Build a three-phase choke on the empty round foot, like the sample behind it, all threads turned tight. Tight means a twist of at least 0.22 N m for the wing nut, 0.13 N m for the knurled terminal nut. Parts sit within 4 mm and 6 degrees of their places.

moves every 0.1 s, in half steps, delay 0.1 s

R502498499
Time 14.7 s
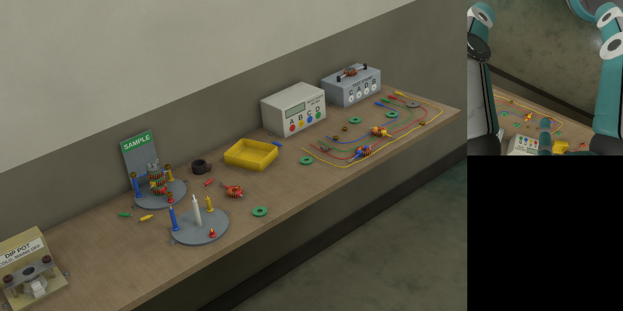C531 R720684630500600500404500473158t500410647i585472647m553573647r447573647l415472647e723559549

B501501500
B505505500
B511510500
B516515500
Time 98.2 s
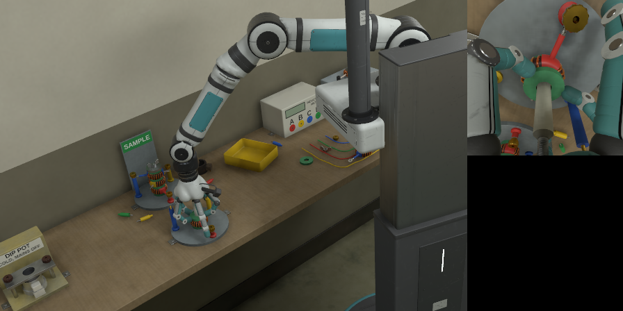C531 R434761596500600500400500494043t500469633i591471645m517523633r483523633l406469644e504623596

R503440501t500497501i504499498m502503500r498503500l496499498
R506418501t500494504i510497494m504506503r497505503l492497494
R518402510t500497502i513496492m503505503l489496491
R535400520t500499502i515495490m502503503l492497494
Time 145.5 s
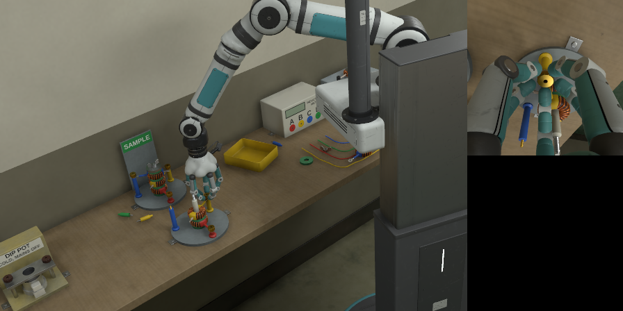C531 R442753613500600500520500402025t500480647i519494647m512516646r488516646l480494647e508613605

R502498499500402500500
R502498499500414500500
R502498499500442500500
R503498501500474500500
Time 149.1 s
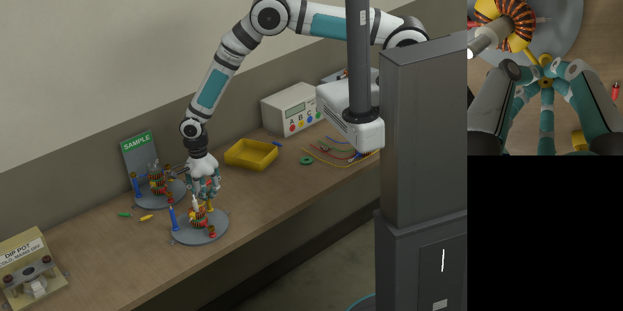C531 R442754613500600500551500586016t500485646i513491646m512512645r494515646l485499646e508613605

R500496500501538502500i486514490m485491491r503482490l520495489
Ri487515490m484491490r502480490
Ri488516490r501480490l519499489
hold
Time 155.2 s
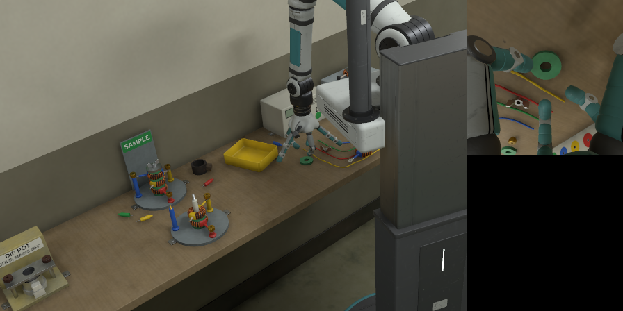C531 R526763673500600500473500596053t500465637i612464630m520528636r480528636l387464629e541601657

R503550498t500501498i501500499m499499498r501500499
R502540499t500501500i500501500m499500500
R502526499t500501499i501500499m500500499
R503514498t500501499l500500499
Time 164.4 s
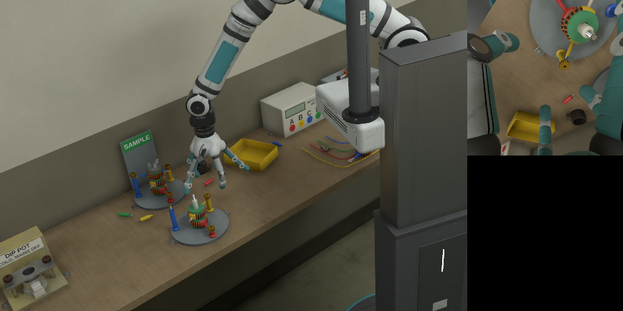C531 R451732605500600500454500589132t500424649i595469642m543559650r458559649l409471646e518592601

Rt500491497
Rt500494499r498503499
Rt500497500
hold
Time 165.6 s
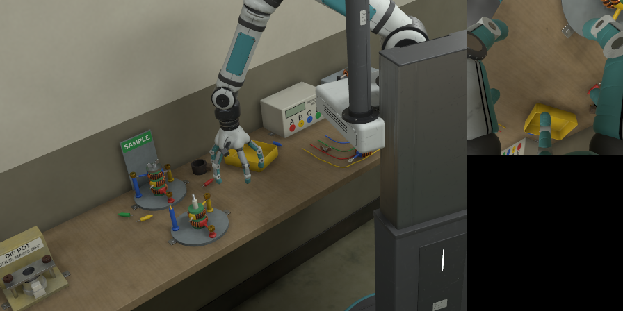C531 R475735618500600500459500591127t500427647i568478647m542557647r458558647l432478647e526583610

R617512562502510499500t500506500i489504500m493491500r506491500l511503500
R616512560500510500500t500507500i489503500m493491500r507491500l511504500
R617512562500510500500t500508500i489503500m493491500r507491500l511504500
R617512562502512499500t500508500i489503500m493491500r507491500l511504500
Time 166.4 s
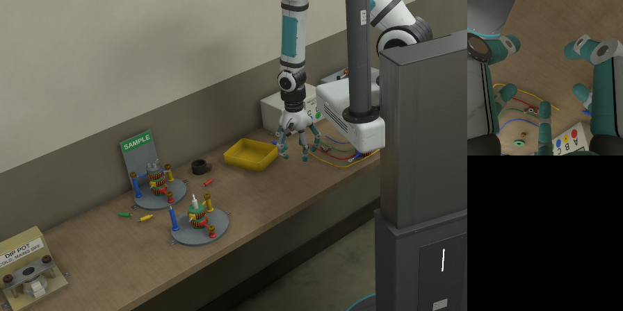C531 R521741644499600500472500596084t500444647i545485647m527538647r472539647l455486647e540578632

R615516563499512498500t500505500
R617518562500510500500t500506500
R617520562500508500500t500502499i498501499m499498499r502498499l503501499
R615522563500508500500t500502499i498501499
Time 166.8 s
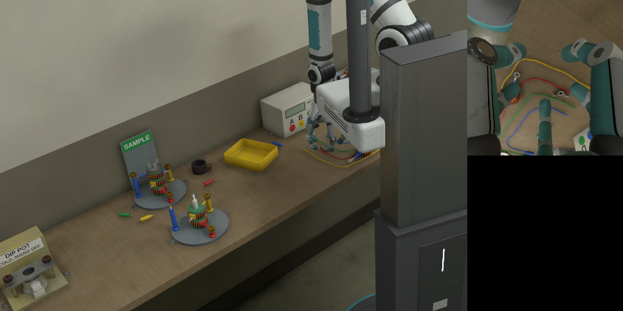C531 R549745659500600500481500598072t500454647i541486647m525535647r475535647l459487647e558582652

R610524562501508502500t500502500i500501500m501500500r500500499l500500499
R601524558500508500500t500502500i501500500m501501500r499501500l499500500
R581524550500506500500
R557524536
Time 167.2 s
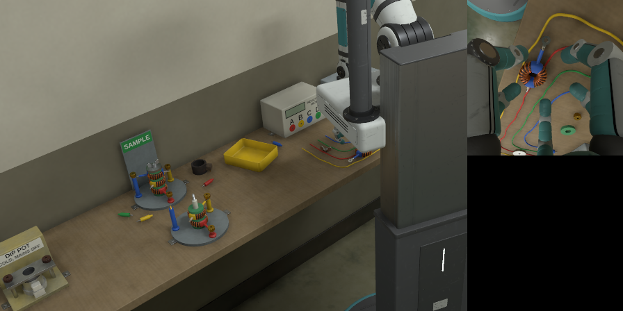C531 R572751671500600500487500599070t500456647i541487646m525534646r475534646l460487646e576588665

R531518522
R510506512
hold
hold
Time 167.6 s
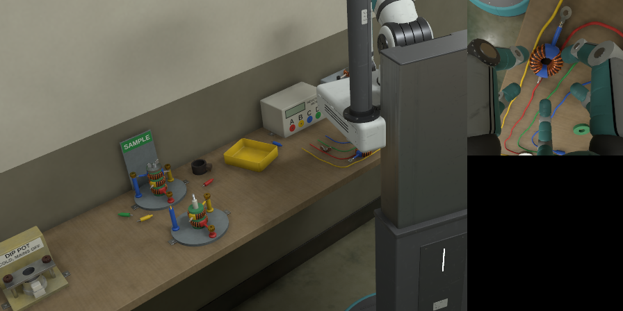C531 R578755675500600500487500599071t500457647i541487646m526535646r475535646l459487646e579591667

R501498502
hold
hold
R502514499500502500500
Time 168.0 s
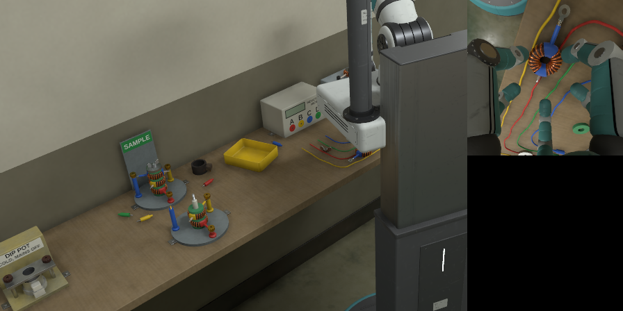C531 R578755675500600500487500599071t500457647i541487646m526535646r475535646l459487646e579590667

R503534498500504500500
R503550498
R501554497502502499500
R501542497
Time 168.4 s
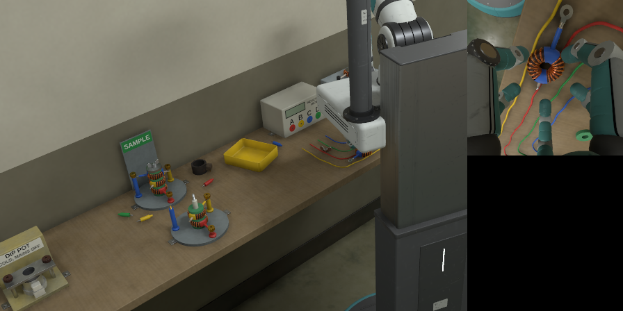C531 R578763675500600500489500599071t500457647i541487646m526535646r475535646l459487646e578600673

R502526499
R503510498
hold
hold
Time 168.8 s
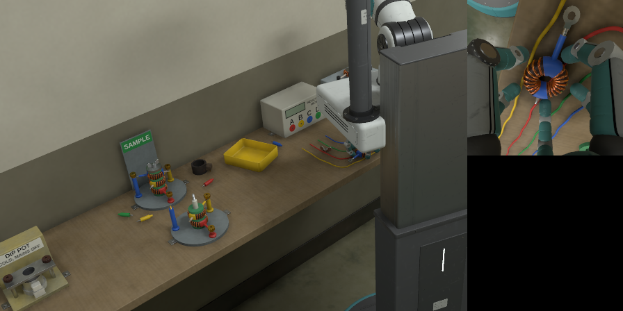C531 R578768675500600500489500599071t500457647i541487646m526535646r475535646l459487646e578603675

hold
hold
hold
R501500497
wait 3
Rt500503500i497501500m498498500r502498500l503501500
Rt500505500i496501500m497497500r502496500l504501500
Rt500505500r502496500l504501500
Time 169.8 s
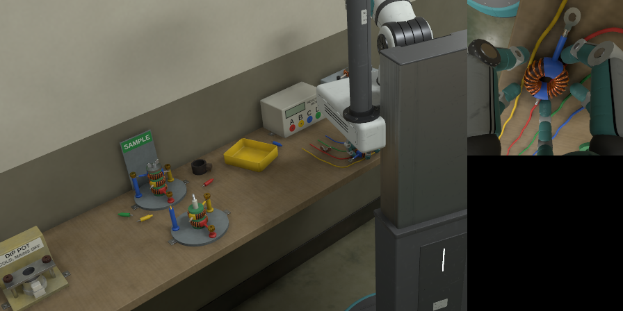C531 R578768675500600500489500599068t500458647i540487646m525534646r476534646l461487646e578604675

Rt500505500i496501500m498497500r502496500l504501500
Rt500505500i496501500m498497500r503497500l504501500
Rt500505500i496501500m498497500r503497500l504501500
Rt500505500i496501500m498497500r503496500l504501500
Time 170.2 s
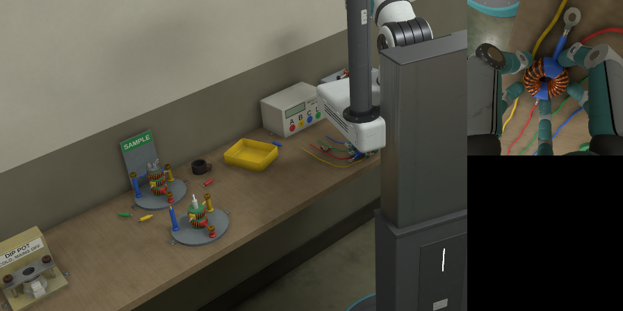C531 R578768675500600500489500599057t500465647i535489646m522530646r479530646l466489646e578604675

Rt500499500i496501500m500501500l504501500
Ri496501500r502496500l504501500
Rt500504499i497501499m498497499r502497499l503501499
Rt500509497i491503496m494491497r505492496l508503496
Rt500513496i485505494m491487495r509487494l514505494
R502492499i484505494m491487495r509487494l514505494
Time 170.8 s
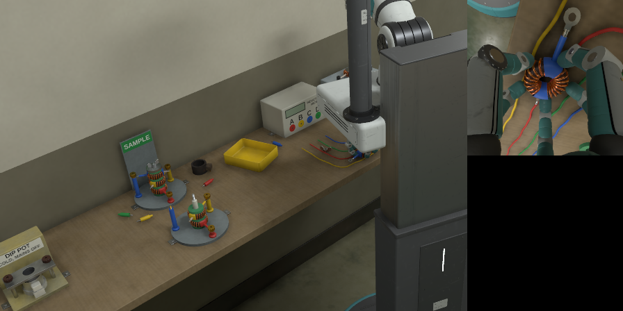C531 R578768675500600500489500599053t500466647i533490646m521529646r481528646l469490646e578604675

R502478499t500512496
R492458496500502500500
R476440489l514504495
R454430480500504500500
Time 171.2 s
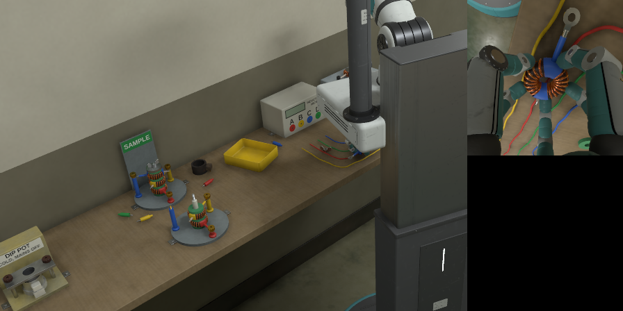C531 R576762675500600500490500600052t500467647i533490646m520529646r481527646l469490646e576596670

R428430466500508500500
R408436455500510500500
R399444449498512501500
R398452447500512500500
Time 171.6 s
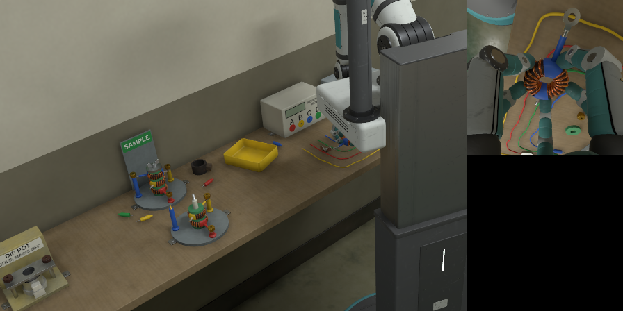C531 R560748667500600500496500600052t500467647i533490646m520529646r481527646l469490646e562583656

R397456445500514500500
R394458445500514500500
R393462443500514500500
R394468440500516500500
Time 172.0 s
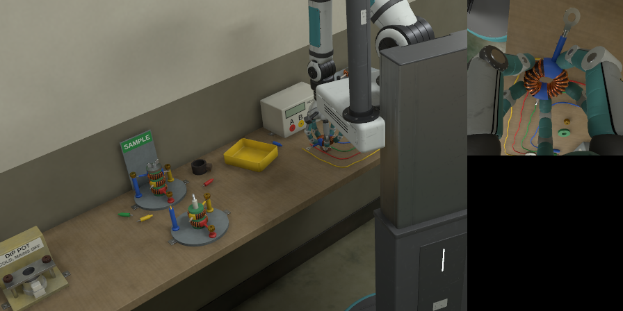C531 R537740654500600500506500600052t500467647i533490646m520529646r481527646l469490646e549576638

R394472440498516501500
R394474440498516501500
R393476439499516503500
R393476439499516503500
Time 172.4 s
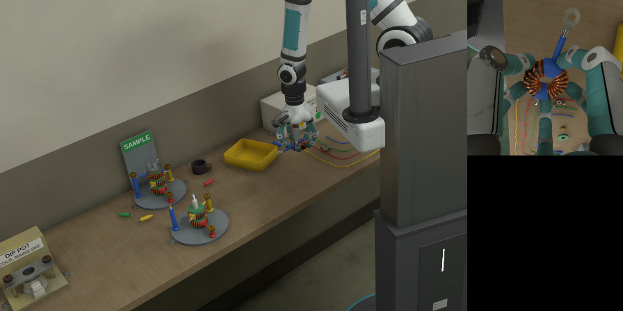C531 R517735643501600500517500599052t500467647i533490646m520529646r481527646l469490646e542575627

R393478439499516503500
R391480440500516500500
R391482440500516500500
R393484439498514501500
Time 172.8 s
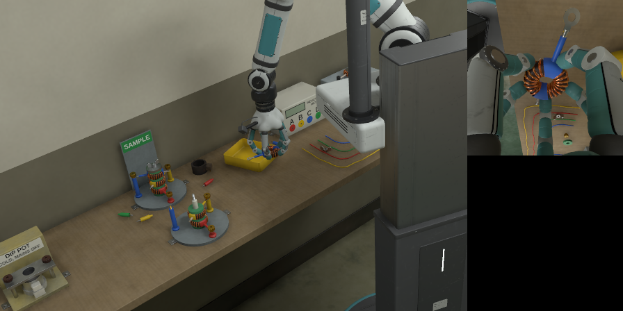C531 R490730628501600501530499595052t500467647i533490646m520529646r481527646l469490646e533577613

R393486439499514503500
R393488439499514503500
R395490438498514501500i486505494m491487494r508487494l514503494
R395492438498514501500
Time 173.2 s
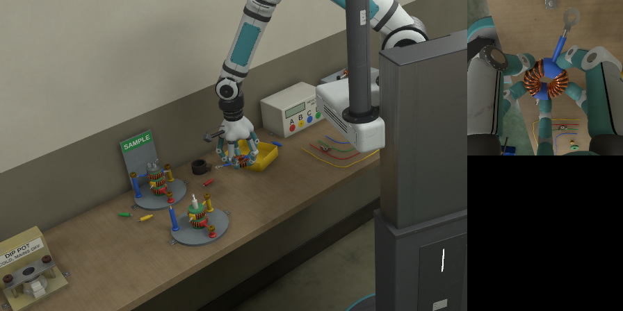C531 R467728614500600500540500592052t500467647i533490646m520529646r481527646l469490646e525584605

R393494439499512503500
R399500442501510502500
R409506445501508502500
R427512457499508503500
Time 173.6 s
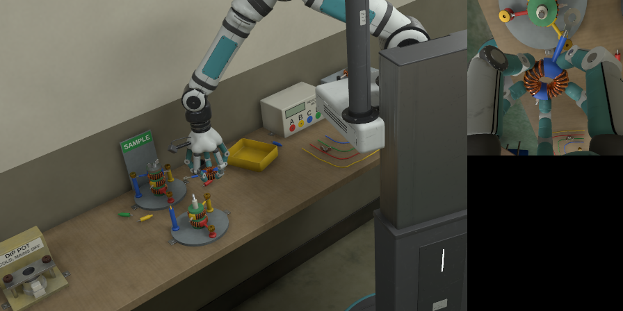C531 R446728603501600500547499588052t500467647i533490646m520529646r481527646l469490646e518592599

R451518472
R476516485498502501500
R494508494
hold
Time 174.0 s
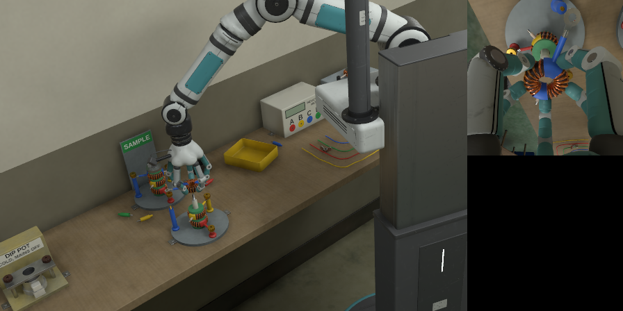C531 R434732596501600500551500586052t500467647i533490646m520529646r480527646l469490646e512602596

hold
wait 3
R503496501
hold
hold
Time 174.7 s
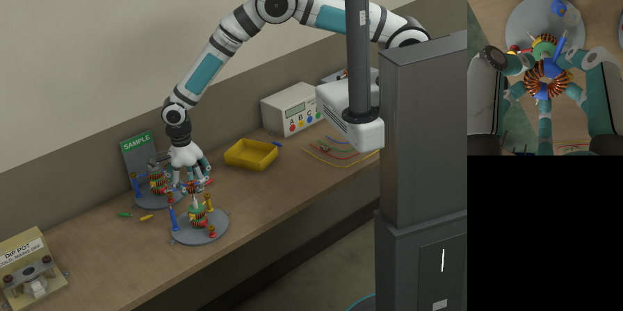C531 R434732596500600500551500586052t500467647i533490646m520529646r480527646l469490646e512602596

R504510499t500512495i487504495m492487494
R504526499
R503536498
R502538499
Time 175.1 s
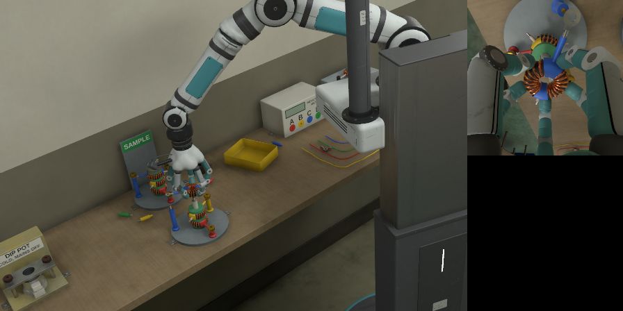C531 R435738596500600500551500586052t500467647i533490646m520529646r481527646l469490646e510606596

R502534499
R503530501
R503524501
R503518501
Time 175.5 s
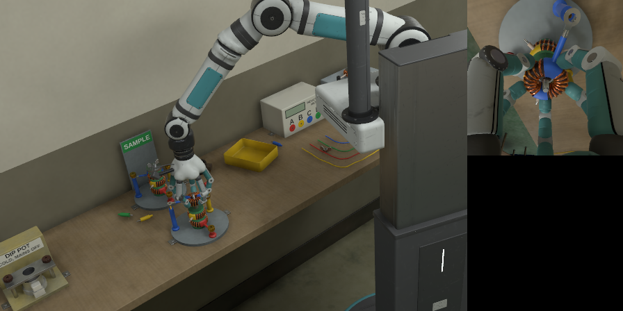C531 R435744596500600500551500586052t500467647i533490646m520529646r481527646l469490646e509610596

R502514499501500502500
R504514499
R504508499
hold
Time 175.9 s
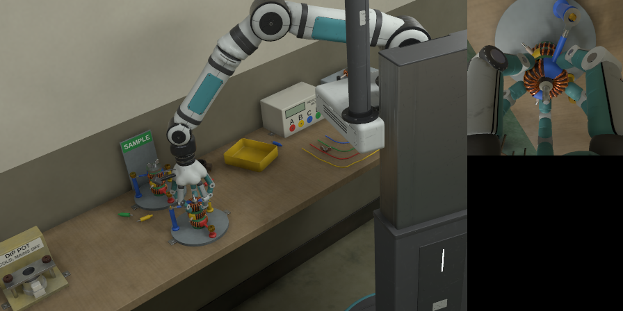C531 R435749596500600500551500586052t500467646i533490646m520529646r481527646l469490646e507613596

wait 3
Rt500509496i490503496m494490496r506491496l510503496
Rt500503499i496501499m498496499r502497499l504501499
R502494499t500499500i501500500m500501500r500501500l499500500
R502490499
R503476501i501500500m500501500r499500500
R504460502t500499500m501500500r499500500l500499500
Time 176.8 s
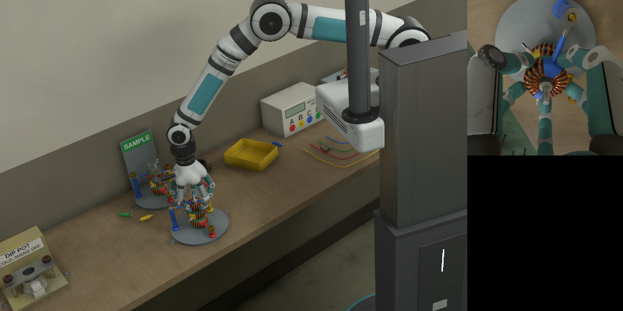C531 R434748596500600500551500586056t500465647i534489647m521531646r480529647l467490646e507613596

R509442506t500497500i502499500m502502500r498502500l498499500
R520430516500498500500t500496500r498503500l497499500
R545434540500494500500m502501500l496499500
R572446563500488500500m501499500
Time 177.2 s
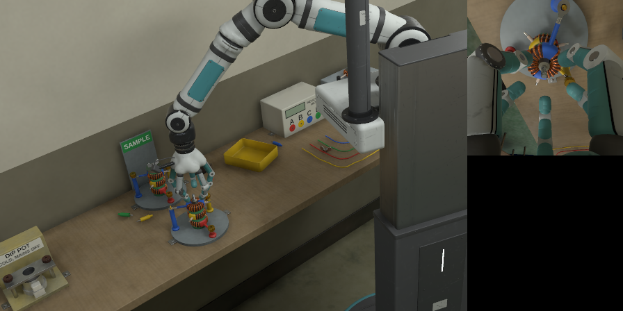C531 R436737597499600500550500587060t500462647i536489647m522532646r478530647l466489646e511603597

R589464578499484498500m500499500
R594476584499482498500
R596488588502480499500
R599492588502480499500
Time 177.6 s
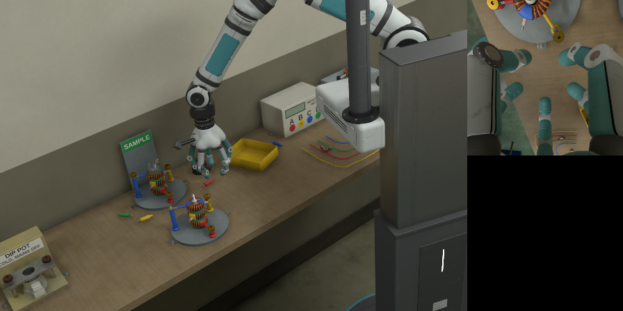C531 R453728613499600500540501592062t500461647i537488647m523531646r477531647l463488646e521588605

R599496588502478499500
R598500587502476499500
R598504587501476497500
R598506587499476498500
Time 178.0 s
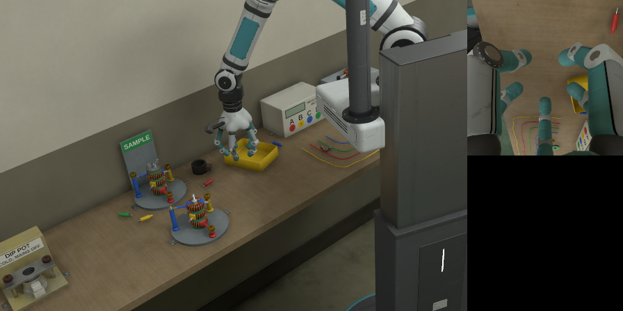C531 R477728635499600500522500598062t500461647i537488647m523531646r477531647l463488646e532580618

R598508587500474500500
R598510587502472499500
R598510587502472499500
R598512587502474499500
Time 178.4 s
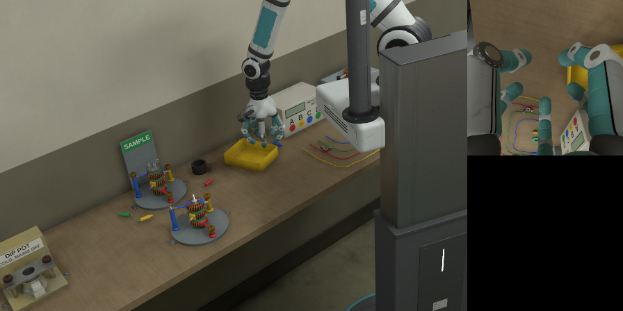C531 R495730652500600499505501600062t500461647i537488647m523531646r477531647l463488646e538578627

R596514585502474499500
R596516585502474499500
R598518587502474499500
R598518587502474499500
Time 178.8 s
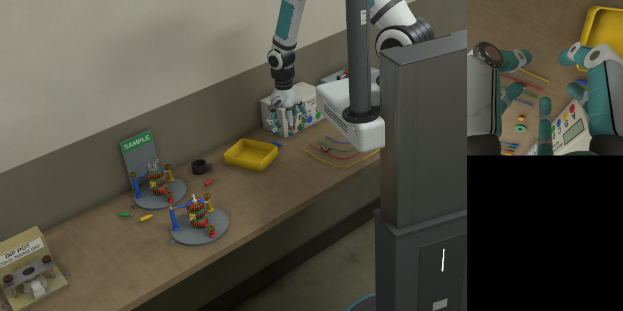C531 R518734673500600500483500599062t500461647i537488647m523531646r477531647l463488646e550579643

R595520586502474499500
R595522586502474499500
R596524585502476499500
R595526586502478499500
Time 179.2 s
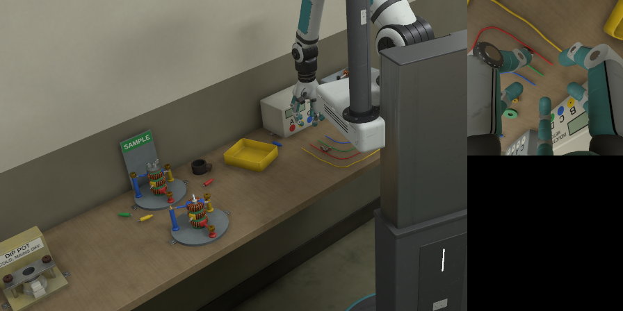C531 R539738692500600500465500594062t500461647i537488647m523531646r477531647l463488646e561584656

R595530586502478499500
R594532584502480499500
R586534577502484499500
R575536568502486499500
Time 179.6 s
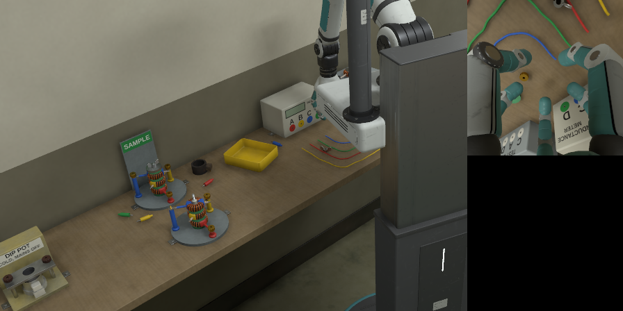C531 R556744709500600500452500588062t500461647i537488647m523531646r477531647l463488646e570590665

R553536549502488499500
R534532530
R515518512502498499500
R506506501
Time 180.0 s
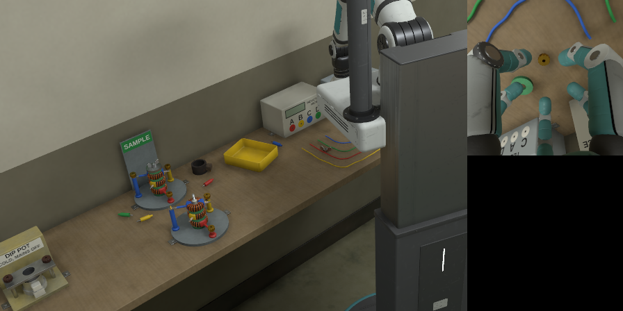C531 R568752720500600500445500584062t500461647i537488647m523531646r477531647l463488646e577600673

hold
R501498497500500500500
hold
R500500500t500502500i498500500m500499500r501499500l501500500
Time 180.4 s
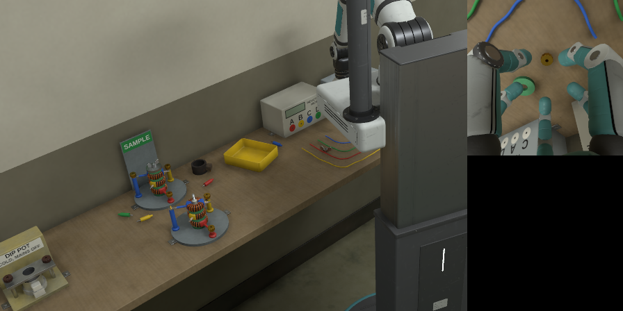C531 R569753720500600500445500583062t500461647i537488647m523531646r477531647l463488646e578600673

R500508500t500506500i495501500m498496500r503496500l505501500
R500522500t500509500i492502500m495494500r505493500l508503500
R500540500t500510500i490503500m494492500r506491500l510503500
R499550498t500510500i489504500m493491500r507490500l511504500
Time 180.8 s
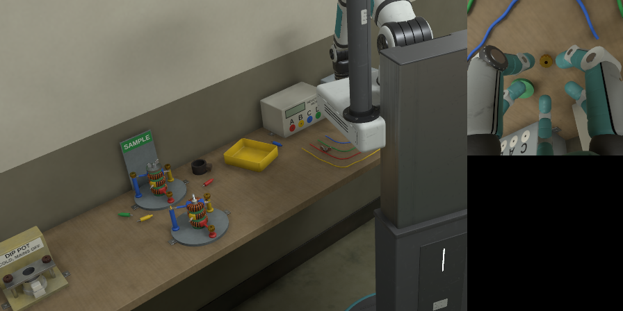C531 R569757721500600500445500583050t500468647i531490647m520527646r481527647l468490647e577602674

R501548497t500505500i495502500m496495500r503496500l505502500
R502540499t500504500i495502500m497496500r503496500l505502500
R502528499t500502499i498501499m499499499r502498499l502501499
R502516499i498501499
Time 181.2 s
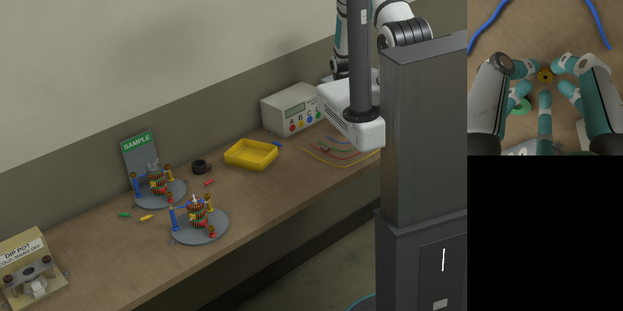C531 R568767721500600500445500583034t500476647i523492647m515521646r485520647l476492647e576611678

R502506499t500501500i499500500m499498500r501499500l502500500
Ri499500500m500499500r501499500l501500500
hold
Rm499499500r499500500
Rr499500500
Rl500500501
R501498497
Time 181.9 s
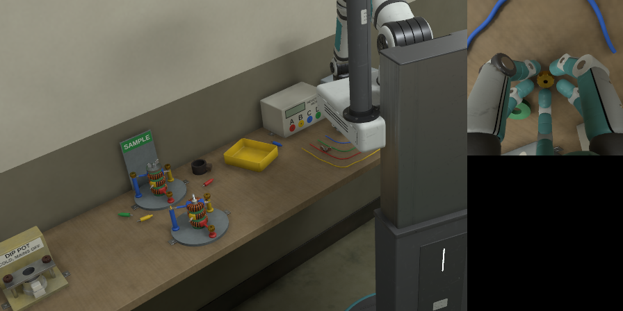C531 R568768721500600500445500583030t500477647i522493646m513519646r486518646l478493646e576613679

hold
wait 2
Rt500503500i497501500m499498500r502498500l504501499
Rt500505500i496501500m498497500r503497500l506502499
Rt500505500i496501500r503496500l505502500
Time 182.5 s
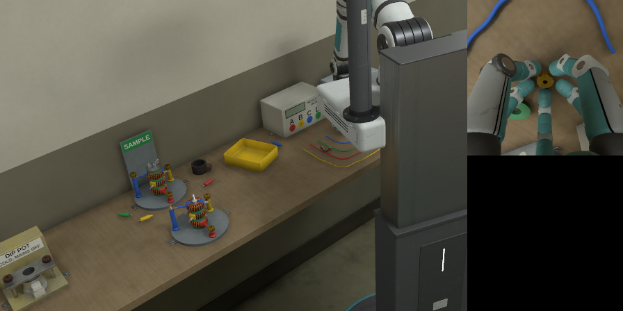C531 R568768721500600500445500583028t500479647i520493646m513518646r487518647l480493647e576613679

Rt500505500i496501500m498497500r503496500l504502500
Rt500505500i496502500m498497500r503496500l505502500
Rt500503500i496502500m498497500r502498500l505501500
Rt500502499i498501499m499499500r502498499l502500499
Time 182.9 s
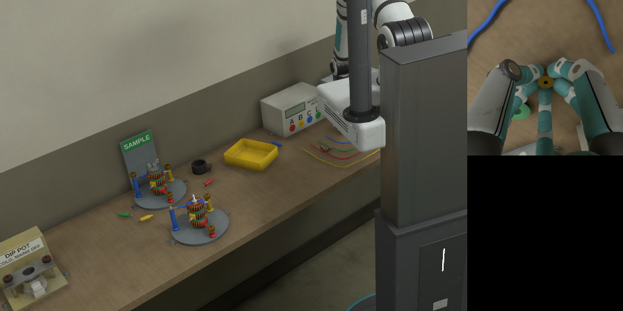C531 R568768721500600500445500583020t500484647i517495647m511515647r489515647l484495647e576613679

Rt500505497i493501496m496495497r504494496l506502496
Rt500506497i492502495m495493496r506492495l508502495
Rt500506497
R502490499m496494496r505493496l507502496
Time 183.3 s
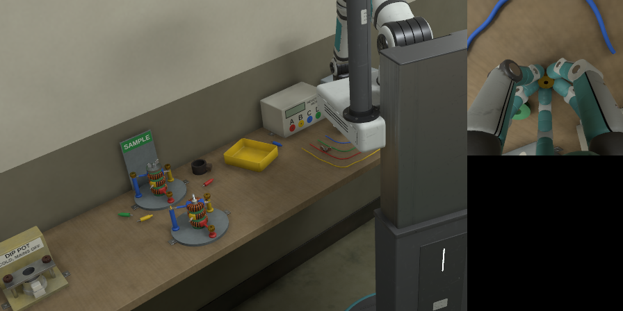C531 R568768721500600500445500583018t500484647i516495646m511514646r490514647l485495646e576613679

R501476497
R493458490500496500500
R477442477500488500500
R454434459500476500500
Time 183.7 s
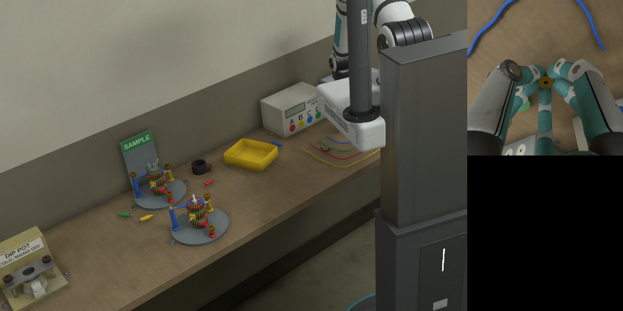C531 R566760719500600500442500581018t500484647i516495646m511514646r490514647l485495646e575605675

R429436439500464500500
R414444427500456500500
R406454423498450501500
R404462419498446501500
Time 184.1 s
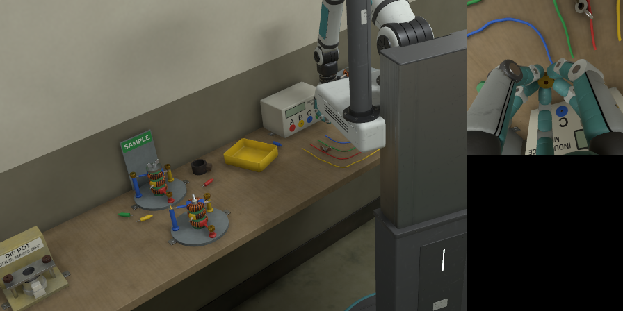C531 R548748704500600500419500559018t500484647i516495646m511514646r490514647l485495646e564593665

R404466419500444500500
R403470418500440500500
R403472418498436501500
R405476417498436501500
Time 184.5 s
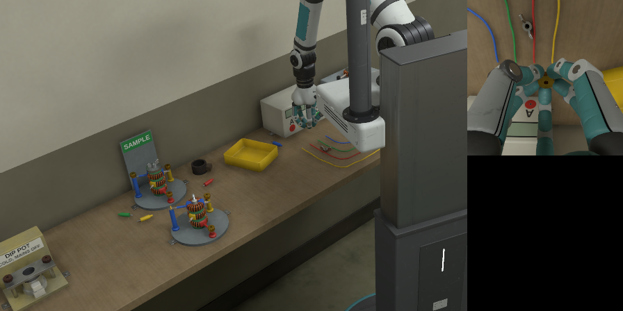C531 R530743688501600501403500524018t500484647i516495646m511514646r490514647l485495646e554587655

R405478421498436501500
R407480420498434501500
R408480422498434501500
R409482423498434501500
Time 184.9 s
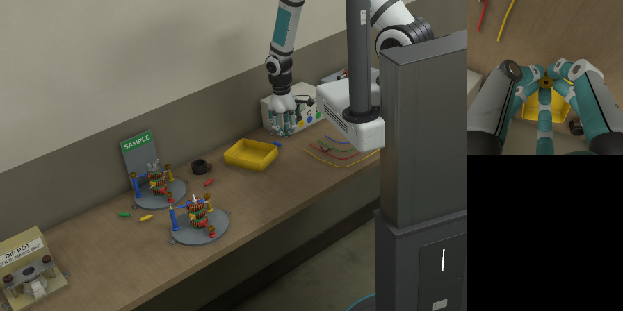C531 R509738671500600500403501475018t500484647i516495646m511514646r490514647l485495646e543584643

R409484423498434501500
R409486423498434501500
R409486423499436503500
R411488422499436503500m495495497r506494496l506503497
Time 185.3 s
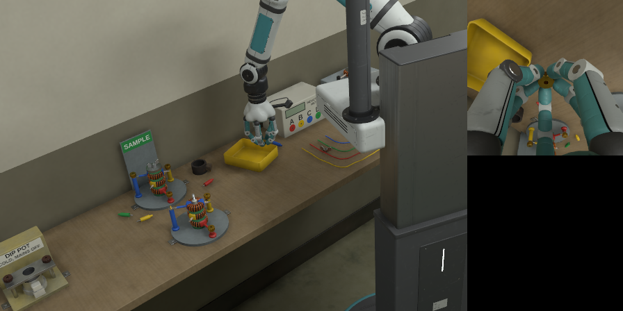C531 R486735652500600500431500427018t500484647i516495646m511514646r490514647l485495646e532584628

R411488422500434500500
R408490422500434500500
R404490419498434501500
R403490418498436501500
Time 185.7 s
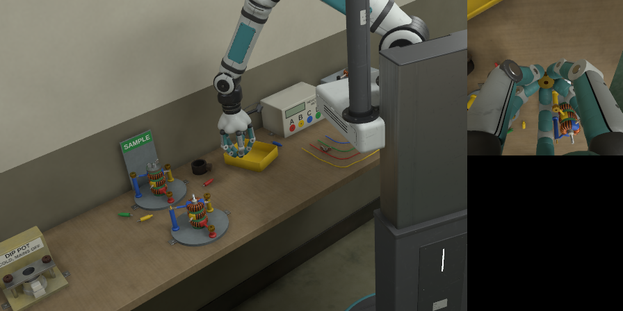C531 R465733635501600500475500403018t500484647i516495646m511514646r490514647l485496646e524588617

R403492418499436503500
R402496416499438503500
R402496416500440500500
R402498416500444500500
